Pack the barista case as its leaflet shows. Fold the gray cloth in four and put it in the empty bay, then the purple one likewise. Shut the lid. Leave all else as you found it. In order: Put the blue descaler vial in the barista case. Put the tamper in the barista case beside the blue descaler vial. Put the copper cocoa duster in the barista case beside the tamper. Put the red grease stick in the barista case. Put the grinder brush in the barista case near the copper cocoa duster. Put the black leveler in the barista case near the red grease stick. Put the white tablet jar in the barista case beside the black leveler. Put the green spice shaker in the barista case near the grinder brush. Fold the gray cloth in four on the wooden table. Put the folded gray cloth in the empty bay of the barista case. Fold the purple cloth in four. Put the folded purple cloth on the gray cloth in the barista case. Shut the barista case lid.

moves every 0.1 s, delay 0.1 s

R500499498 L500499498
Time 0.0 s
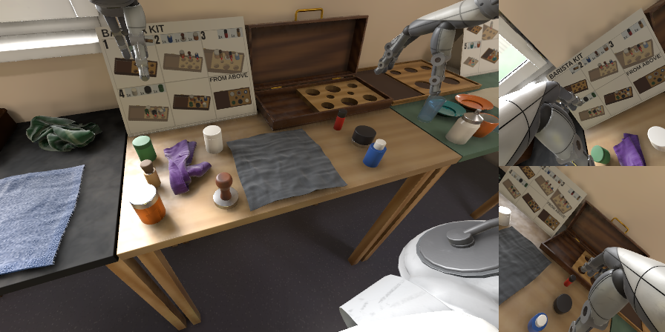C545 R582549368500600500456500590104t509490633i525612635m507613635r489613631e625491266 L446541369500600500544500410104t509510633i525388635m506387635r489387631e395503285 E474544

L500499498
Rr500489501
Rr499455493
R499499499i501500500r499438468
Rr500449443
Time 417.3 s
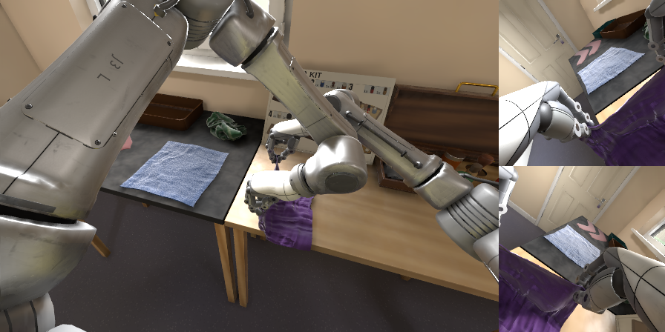C542 R522609384485599504405485527000t518547633i526559635m506556634r489546560e598578304 L507609336486599505593515467000t518454635i528446636m504448635r489454560e480503334 E517541

R514504495500498501500t501518492 L514504494501502501500t503474489
R514504494t501518492 L514505494501502500500t503474489
R514505494500499501500t501518492 L514506494501502500500t503474489
R514506494500499501500t501518492e509502494 L514506495500502501500t503474489e518508495
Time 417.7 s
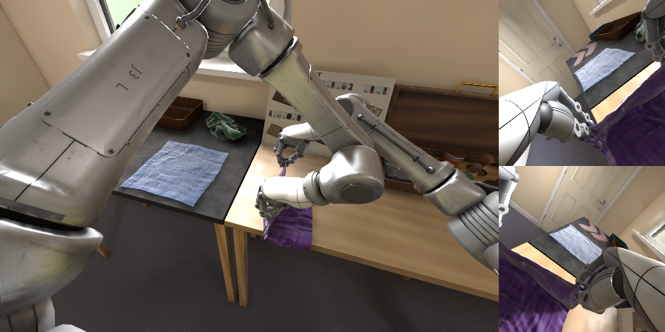C542 R528611382484599504405484525000t518547633i526559635m506556634r489546560e602580301 L514611334485599506592516464000t518454635i528446636m504448635r489454560e486506333 E517541

R515506495501498501500t501518492 L514506495500503501500t503474489
R514507495501498501500t501518492 L514507494501503502500t503474489
R513507495500498502500t501518492 L513507494502502502500t503474489
R512507495500498503500t501518492 L513508495502502502500t503474489
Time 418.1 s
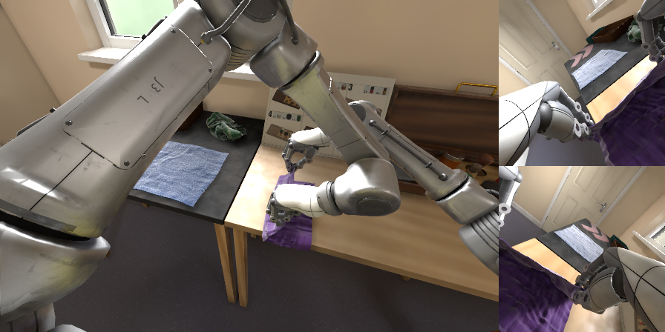C542 R534615380482598505404481523000t518547633i526559635m506556634r489546560e606582298 L520614332482598507590519461000t518454635i528446636m504448635r489454560e494509330 E517541

R511508496501498503500t501518492 L512508495501502503500t503474489
R510509496501498503500t501518492 L511509495501502503500t503474489
R511509496501498504500t501518492 L511509495502502503500t503474489
R511509495500498504500t501518492 L511509496502502503500t503474489
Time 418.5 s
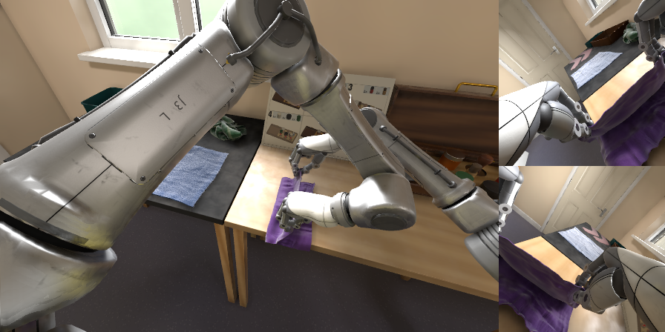C542 R539619379477597505405476519000t518547633i526559635m506556634r489546560e608585295 L525618331478597510588524459000t518454635i528446636m504448635r489454560e501514328 E517541

R510509496500498504500t501518492 L511509496502501503500t503474489
R509509496501498503500t501518492 L510509496502502503500t503474489
R508509497501498502500t501518492 L509509496t503474489
R508508497500499502500t501518492 L508508496501502502500t503474489
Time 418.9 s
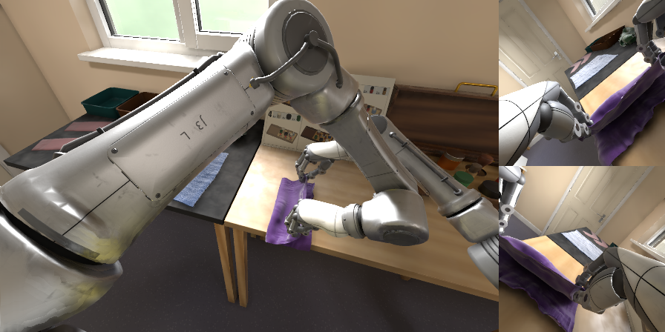C542 R544623377472596505406471516000t518547633i526559635m506556634r489546560e610589292 L530622330474596513586529457000t518454635i528446636m504448635r489454560e508520324 E517541

R507508497500499502500t501518492 L507508496501502502500t503474489
R507508497500499502500t501518492 L506509496501502501500t503474489e507517499
R506507497t501518492 L506508497501501501500t503474489e503520503
R504508497501500501500t501518492 L505508497501500501500t503474489e503519502
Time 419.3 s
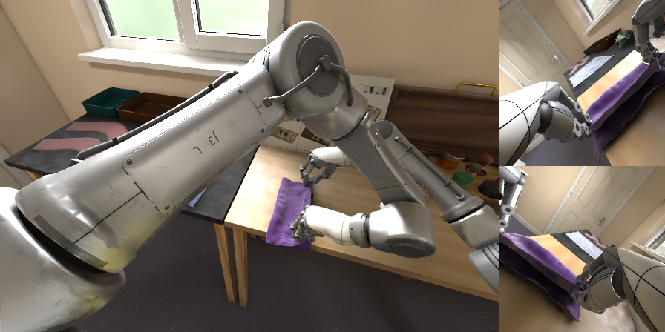C542 R547627376468595505406468515000t518547633i526559635m506556634r489546560e611591290 L533626328471595514584532456000t518454635i528446636m504448635r489454560e512526322 E517541

R504508497501500501500t501518492 L504508498501500501500t503474489e503517501
R503506498500500501500t501518492 L503507498t503474489e502516502
R502505498500500501500t501518492 L502506498501500501500t503474489e501515502
R501504498t501518492 L501504498t503474489e500512502
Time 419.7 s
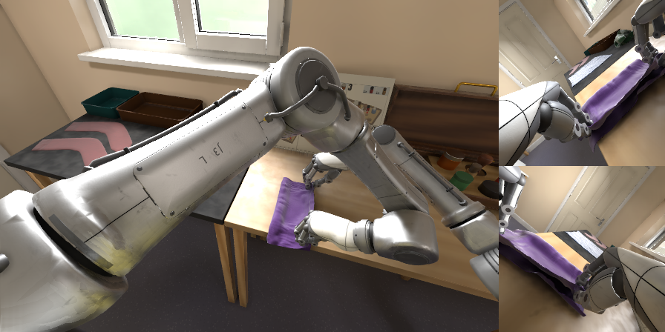C542 R549630376467594505407466515000t518547633i526559635m506556634r489546560e611593288 L535629328470594515583534456000t518454635i528446636m504448635r489454560e513532323 E517541

R501502499t501518492 L500502499t503474489e500507501
Rt501518492 Lt503474489e501504500
Rt501518492 Lt503474489
Rt501518492 Lt503474489
Rt501518492 Lt503474489
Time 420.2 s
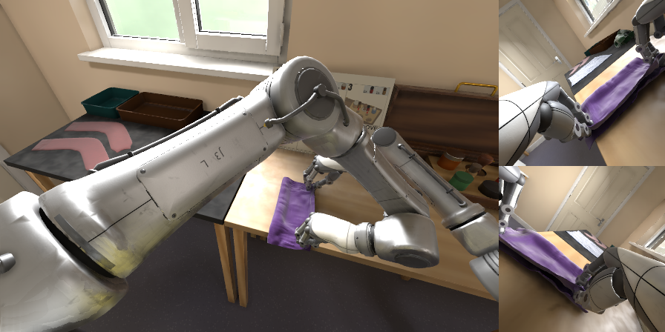C542 R550631375466594506407466515000t518547633i526559635m506556634r489546560e611594288 L536630328469594516583535456000t518454635i528446636m504448635r489454560e513535323 E517541

Rt501518492 Lt503474489
R498499499t501518492 L498499500t503474489
Rt501518492 Lt503474489
R498499499t501518492 Lt503474489
Rt501518492 Lt503474489
Rt501518492 Lt503474489
Rt501518492 Lt503474489
R499499500t501518492 L499499500t503474489
R499499501t501518492 L499499501t503474489e497507504
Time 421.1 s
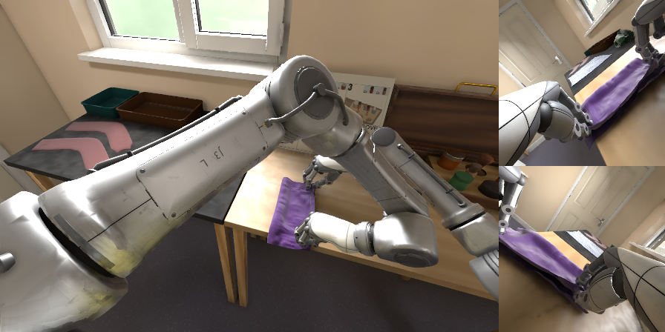C542 R549631375466594506407466515000t518547633i526559635m506556634r489546560e611594288 L535630328469594516583534456000t518454635i528446636m504448635r489454560e513535323 E517541

R499498502t501518492 L499499502t503474489e496507505
R500499502t501518492 L500500502t503474489m502511494e497504503
R499498501t501513494i498492497m500493496r500500502 L499499502t502479491i495510496m502508495r500500502
R497498500t500504498i499496499m500498499r500499506 L497499501t501488496i496506498m503503498r500501506
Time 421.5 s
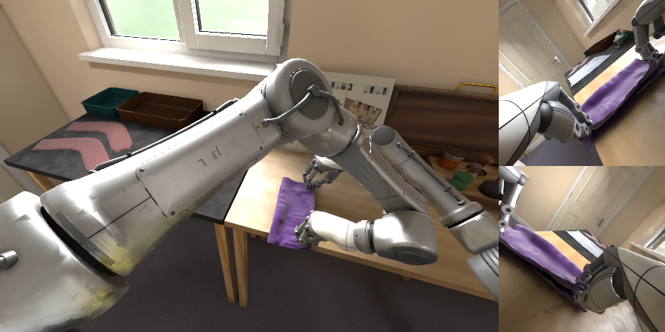C542 R550631376466594506407466515000t518547633i526559635m506556634r489546560e611593288 L536630329469594516583534456000t518454635i528446636m503449635r489454560e512536324 E517541

R496497500t499493501i499503501m500506501r500497510 L496498501t500500499i498498500m503497500r500503508
R495498500i499501500m500505501 L495498501i498499500m501499500r500501506
R495498500t498490501i499504500m500508501r500499505 L495498501t500501499i498498499m501497499r500501505
R496498500t499496501i500501500m500503500 L496498501t501497499i499499499m501499499
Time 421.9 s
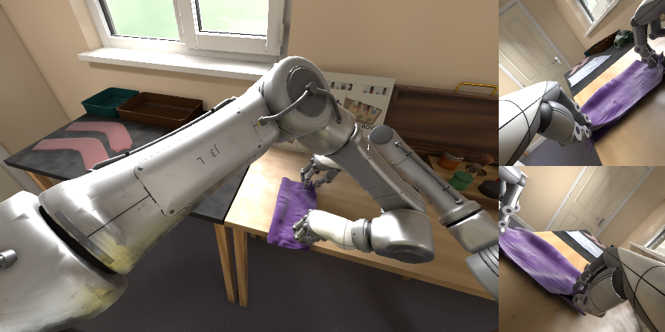C542 R548630377466594506407466515003t517541634i525561635m507561635r489543570e610593289 L535630329469594516583534456000t517458635i526445636m506445636r489456569e511536325 E517541

R496497500t499496500i500504500m500504500 L496497501t500499498i500495498m501495499
R496497499t499495500i500506500m500506500 Lt500503498i500488498m500493500
Rt499493500i500508500m500507500 Lt499508498i501478499m500491501
R500498499 L501498498t498511500i500483500m499491501
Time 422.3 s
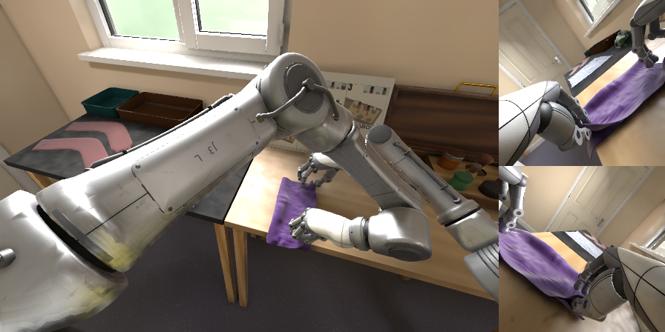C542 R547630377466594506407466515017t516534634i525567635m507568635r489544571e610593289 L534629330469594516583534456005t517459633i525437634m507439635r489456571e511535326 E517541

R502498499 L504497497t498509501i500495501m500492500
R503498499 L505497496t499505501i500503501m500495500
R504498498 L504497496i500504501
R504498498 L504497496
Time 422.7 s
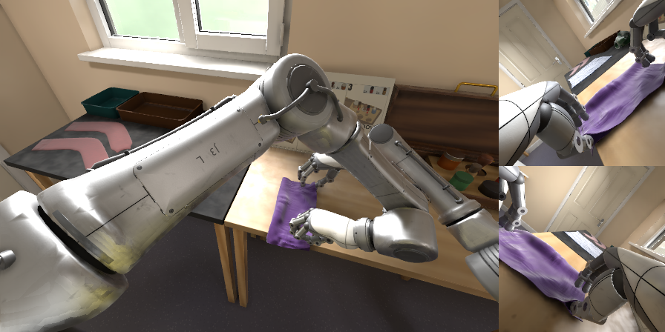C542 R548629377466594506407466515024t515531634i525571635m507571635r489544571e610593289 L535629329469594516583535456025t515469634i525427636m507430635r489456571e512535325 E517541

R503498499 L504496497
R502498499 L504495497
R502497499 L503492497
R502496498 L503488497
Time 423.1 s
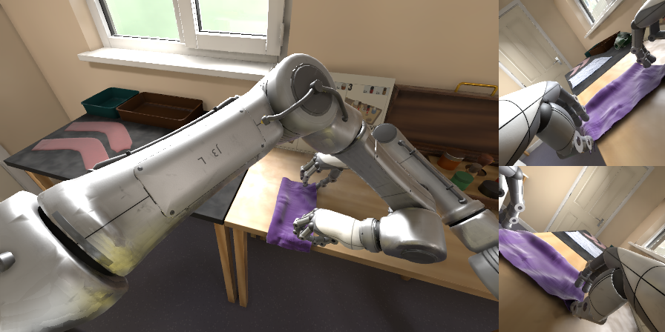C542 R550629376466594506407466515024t515531634i525571635m507571635r489544571e611593289 L538627328469594516583535457025t515470634i525429636m507429635r489456571e513535324 E517541

R502496498 L502485498
R502496498 L502485498m500499500e501488496
R502495499 L501483498t500501500i500499500m500498500e503486494
R502493499 L501481498m500499500
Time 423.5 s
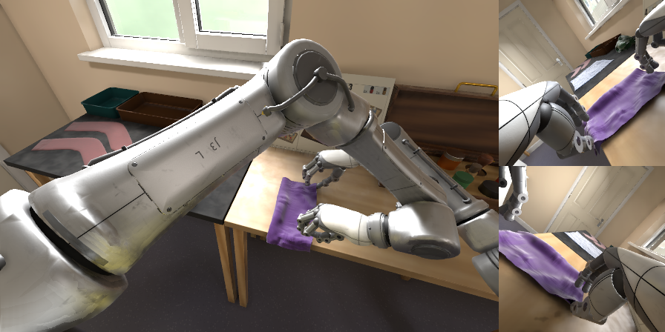C542 R551628376466594506407466515024t515531634i525571635m507571635r489544571e612592288 L539621327470594516583534456025t515470634i525429636m507429635r489456571e513530323 E517541

R502491499 L500480499t500503500i500497500m500497500
R501490498 L498480500500501500500t500501500i500500499m499500500e498484497
R501490498 L496484502500505500500t500503500i500497500m500497500e497481496
R501490499 L493489503499508499500t500501500i500499500m500499500
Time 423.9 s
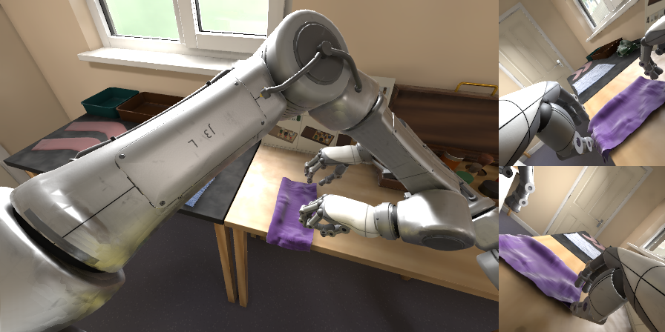C542 R552624376466594506407466515024t515531634i525571635m507571635r489544571e613591288 L539613327470594516583534455029t515472634i525427635m507427635r489457571e512523321 E517541

R501490499 L491493505499510499500t500502500i500497500m500497500
R500489499t500499500i500501500m500501500 L489495508499511499500i500499500m500499500
R500488499t500498500m500502500 L488497508499512499500t500502500i500498500m500498500
R500486499t500499500m500501500e502491503 L488497507499512499500t500501500i500499500m500499500
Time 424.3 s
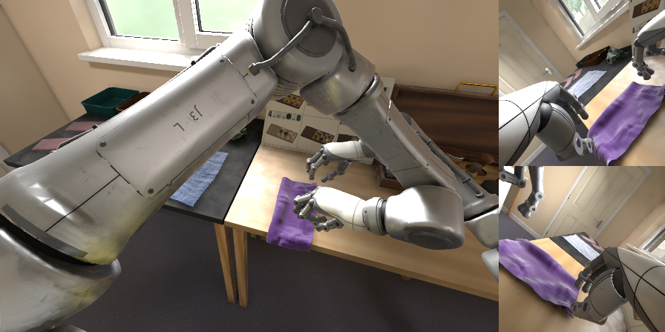C542 R553620376466594506407466515025t515530634i525571635m507571635r489544571e614589288 L536611330474595519575532443033t515474634i525425636m507424635r489456571e509516322 E517541

R500485498t500498500i500502500m500502500 L489496507499512499500t500502500i500498500m500498500
R501484498500501500500t500499500i500501500m500501500 L489496507499512499500t500501500i500499500m500499500
R501487497500502500500t500497500i500503500m500503500 L488496508499512499500t500502500i500498500m500499500
R500489495500503500500t500499500i500501500m500501500 L488497508499512499500t500501500i500499500
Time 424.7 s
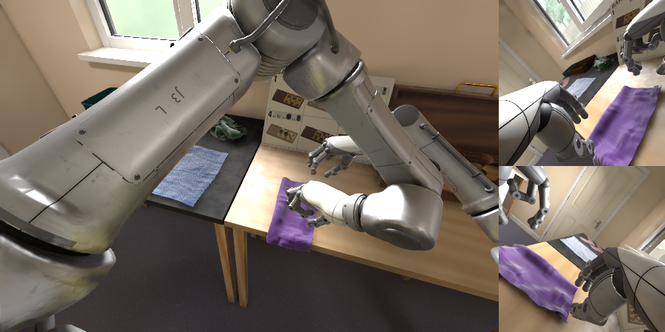C542 R554614376467594506407466516029t515528634i525573635m507573635r489544571e616586288 L532610334479595522564530429037t514475634i525423636m507423636r489456571e504510324 E517541

R501492493500504500500t500497500i500503500m500502500 L488497507499513500500t500502500i500499500m500499500
R502494491500505500500t500499500i500501500m500501500 L488496507499513500500t500501500
R503496489500507500500t500497500i500502500m500502500 L489496508499512499500t500502500i500499500m500498500
R503497489500508500500t500499500m500501500 L489497508499512499500t500501500m500499500
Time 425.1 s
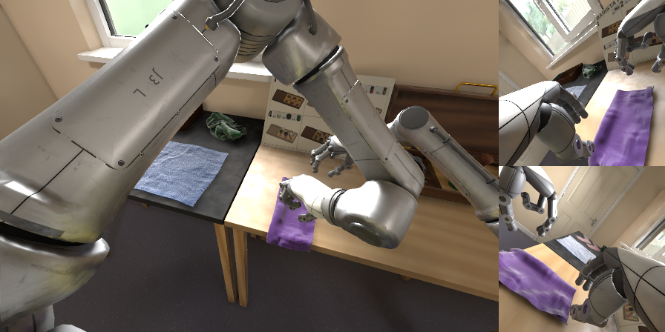C542 R555611373467594508408466522033t515526634i525576635m507576635r489544571e620586285 L527609337484596523550528418039t514477634i525422636m507421636r489456571e497505326 E517541

R502497489500507501500t500498500i500502500m500502500 L488497508499512499500t500502500i500498500m500499500
R502497489500507501500i500501500m500501500 L488496508499512499500t500501500i500499500
R502497488500507500500t500497500i500502500m500502500 L488496508499512499500t500502500i500498500m500498500
R502497488500507500500t500499500i500501500m500501500 L488497507499512499500t500501500i500499500m500499500
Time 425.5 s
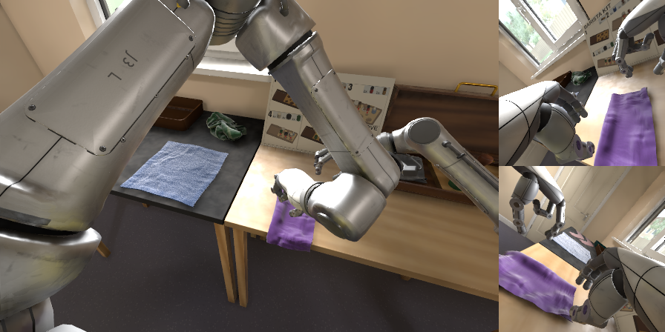C542 R557611368468594512412466532037t514524634i525577635m507577635r489544571e625588278 L523608341490597524534526410042t514478634i525420636m507420636r489456571e490501328 E517541

R502497488500507500500t500498500i500502500m500502500 L489498505500512499500t500501500i500499500m500499500
R502497489500508500500t500499500i500501500 L489499504500512499500
R502498489500508500500t500498500i500502500m500502500e510499486 L489500502500512499500t500501500i500499500m500499500
R502497489500507500500i500501500m500501500 L489501501501512499500
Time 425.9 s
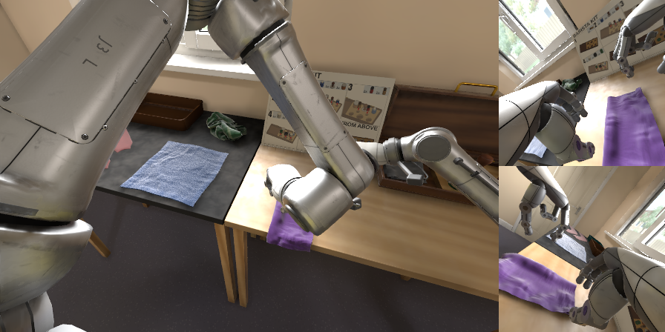C542 R558610364469594515416466542041t514522634i525579635m507579635r489544571e630589271 L519607344495597525518525405045t514479634i525419636m507419636r489456571e482497330 E517541

R502497488500507500500t500497500i500502500m500502500 L490501500502512500500t500502500i500499500m500498500
R502497488500507500500t500499500i500501500m500501500 L490502500501512500500t500501500m500499500
R503497488500507500500t500498500i500502500m500502500 L490502500501512499500t500502500i500499500m500499500e489496501
R502498489500507500500t500499500i500501500m500501500 L489502500501512499500t500501500
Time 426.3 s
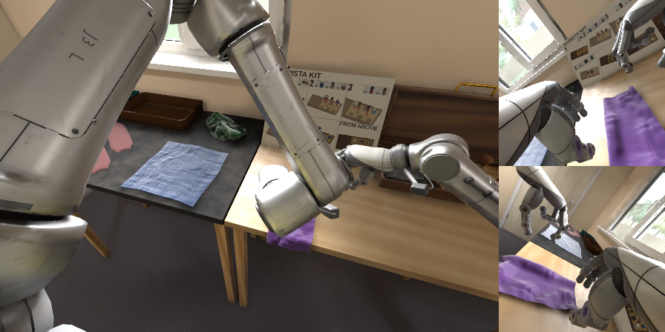C542 R560609360471594519421466551045t514520634i525581635m507581635r489544571e635589265 L515608344500596526500526404047t513481634i526418636m507417636r489456571e477495331 E517541

R501498488500508500500t500498500i500502500m500502500 L489501500502512500500t500501500i500498500m500499500
R501499487501508500500t500499500i500501500m500501500 L490501500501513500500i500499500
R500500487501507501500t500498500i500502500m500502500 L490502501501512499500t500501500i500499500m500499500
R500501487501507501500t500499500i500501500m500501500 L489502501501512499500
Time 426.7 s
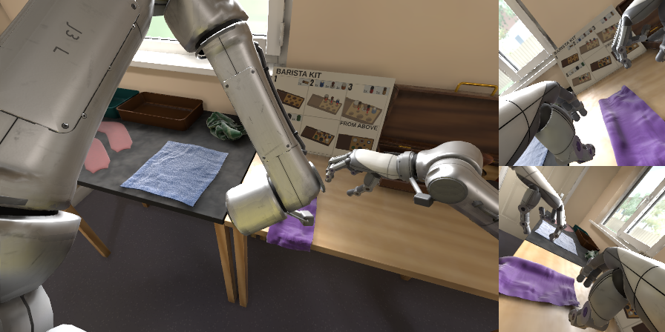C542 R561608355473594522427465559048t513519634i525583635m507583635r489544571e637591258 L512609345506596527483528406049t513482634i526416636m507416636r489456571e472493331 E517541

R500502486501507501500t500498500i500502500m500502500 L489502501501512499500t500502500i500499500m500499500
R500502485501507501500t500499500i500501500m500501500 L490501500501512500500t500501500
R499502485501507501500t500498500i500502500m500501500 L490502500502512500500t500502500i500498500m500498500
R499503485502507501500t500499500i500501500 L490502501502513499500t500501500i500499500m500499500e475504508
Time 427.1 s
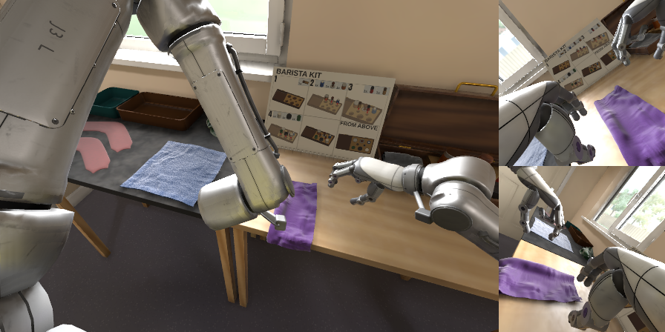C542 R562609349474593527435463566052t513517634i525585635m507585635r489544571e639595251 L508610345511596527466529411052t513483634i526416636m507415636r489456571e465493333 E517541

R499504486502507501500t500498500i500501500m500501500 L489502501501513499500t500501500i500498500m500499500e463508511
R499503486501507501500t500499500 L489502501501512499500i500499500e456510511
R498503486501507501500t500498500i500501500m500502500e497512485 L489502501501512499500t500501500i500499500m500499500e449515510
R499503485501507501500t500499500m500501500e496513484 L491503500500512499500e418535513
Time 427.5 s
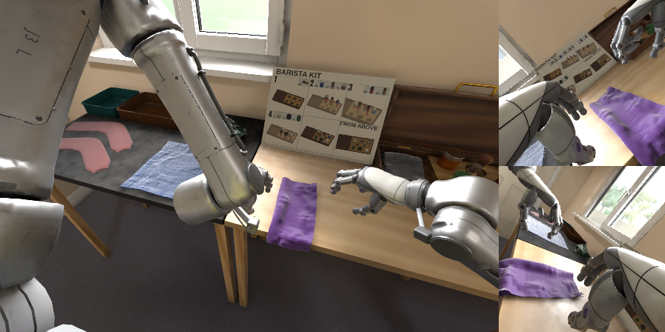C542 R562611344475592531443460572054t513516634i525586635m507586635r489544571e637601243 L505611346517595526450531419054t513484634i526414636m507414636r489456571e451496337 E517541

R500502485501507501500t500499500i500502500m500502500 L490502500501512499500t500502500i500499500m500498500e396554510
R498502487501507501500i500501500m500501500 L487501502501512499500t500501500m500499500e402556498
R498502488502506500500t500499500i500501500m500501500 L488500503501512499500t500502500i500499500m500499500e423542489
R500502489502505500500 L490500502501512499500t500501500e442532484
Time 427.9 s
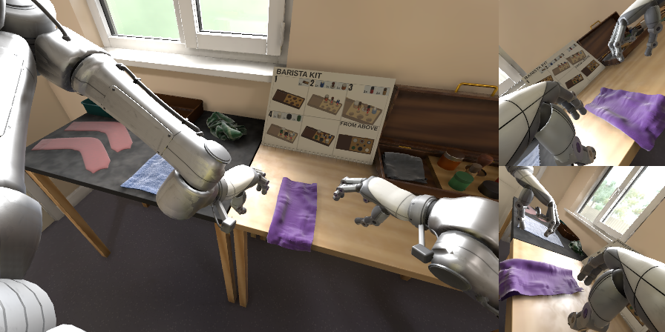C542 R562612338477591535451458576057t513515634i526587635m507588635r489544571e636608236 L501612346521595524437532429057t513485634i526413636m507413636r489456571e416514340 E517541

R502502490501504501500t500499500i500501500m500501500 L493501501501511499500t500501500i500499500m500499500e458522485
R501501492500503501500t500499500 L494501501501509498500i500499500e473513488
R500500495500502500500 L496500500500506498500e484507492
Le492504496
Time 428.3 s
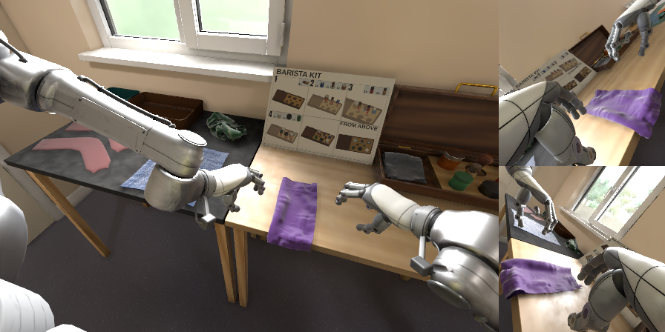C542 R563613335479590538456456578058t513514634i526588635m507589635r489544571e633612231 L498613347526594522428534440058t513486634i526412636m507412636r489456571e398523334 E517541

L500500499500500500500
hold
hold
hold
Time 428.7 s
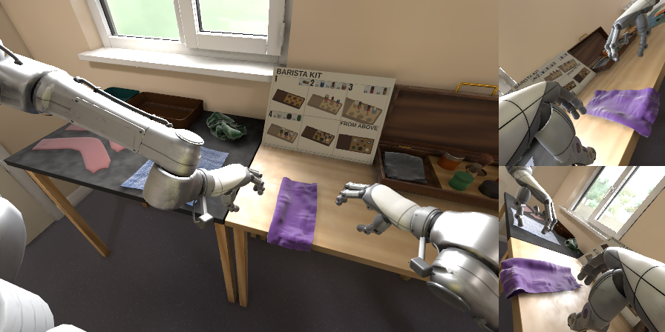C542 R563613335479590538456457579059t512513634i526588635m507589635r489544571e633613231 L498613347526594522427534440059t513486634i526412636m507412636r489456571e396524333 E517541

hold
L500499499
L501499499
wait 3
R499500498500501500500 L499499499500501500500
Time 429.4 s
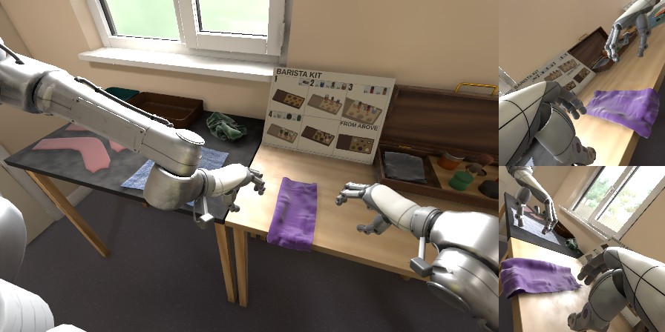C542 R563613335479590538456457579059t512513634i526588635m507589635r489544571e633613231 L498613347526594522427534440059t513486634i526412636m507412636r489456571e396524333 E517541

L498499499500502500500e493504497
Le494505498
R500499499 L499500499
hold
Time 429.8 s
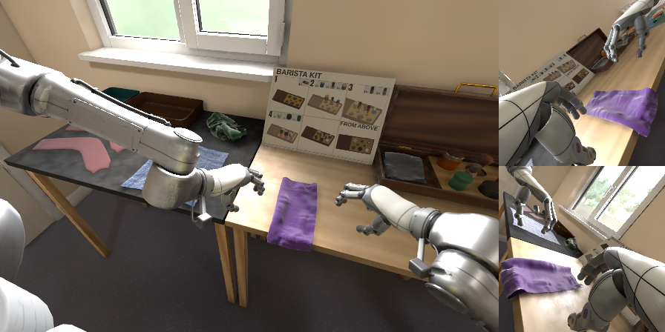C542 R562613335479590538457457579059t512513634i526588635m507589635r489544571e632613231 L498613347526594521426534441059t513486634i526412636m507412636r489456571e394525333 E517541

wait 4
R500499499
hold
hold
R498500497501501501500t500499500i500501500 L501500497501501499500t500501500i500499500m500499500
R495501494501502501500t500498500i500502500m500501500 L503502494501501498500e496514501
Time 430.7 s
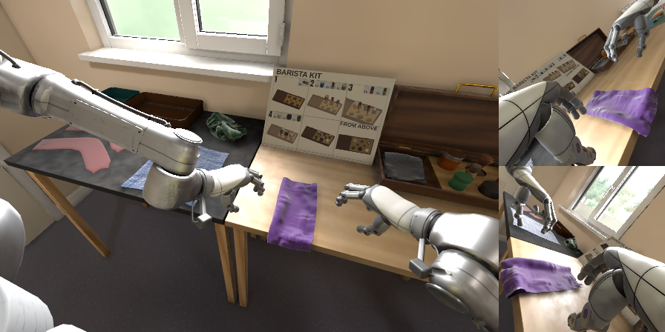C542 R563613335479590538457457579059t512513634i526588635m507589635r489544571e632613231 L498613347526594521426534441059t513486634i526412636m507412636r489456571e394525333 E517541

R490503490502503500500m500502500 L505504489502502497500t500502500i500498500m500498500e489533499
R486505487502505500500 L507507485503503496500e483550497
R483506485503506501500t500498500i500502500m500502500e488513491 L509509481503503495500t500503500i500497500m500497500e479566493
R480507483503507501500t500499500i500501500m500501500e523474500 L511510479504503494500t500501500i500499500m500499500e478578486
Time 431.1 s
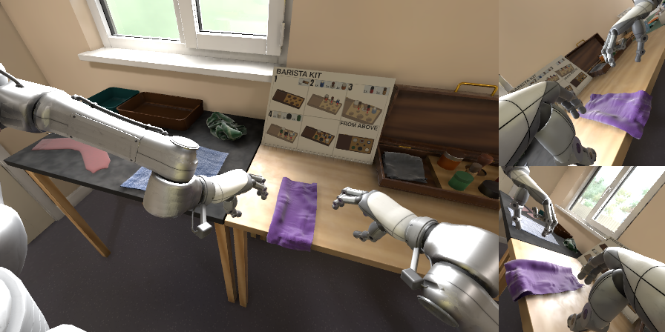C542 R559614331480589541461454580062t512512634i526590635m507590635r489544571e627620228 L500615343530592523426538445062t512488634i526410636m507410636r489456571e390537332 E517541

R480509481503507501500t499497500i500503500m500503500e541450511 L511511478505504493500t499503500i500497500m500497500e480586478
R481509481503506502500t500499500i500501500m500501500e533454517 L512512479505504493500t500501500i500499500m500499500e483588470
R482510483503505502500t500497500i500503500m500503500e510484511 L511513482504503494500t500503500i500497500m500497500e490582466
R484511487503505502500t500499500i500501500m500501500e491511501 L510513485503502495500t500501500i500499500m500499500e496571466
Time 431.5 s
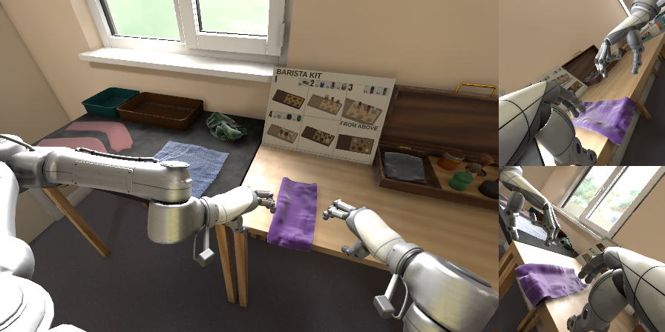C542 R551618324484587547470450581067t512510634i526592635m507593635r489544571e637607230 L506619335539588526427547451067t512490634i526407636m507407636r489456571e382571324 E517541

R486513490502504502500t500498500i500502500m500502500e484523495 L509513488503501496500t500502500i500498500m500498500e500560467
R488514494502503501500e483523493 L509514491502501496500i500499500e503552468
R490515496e484520492 L508515493502500497500e505546469
R491516498502502500500e485518492 L508516494e507542469
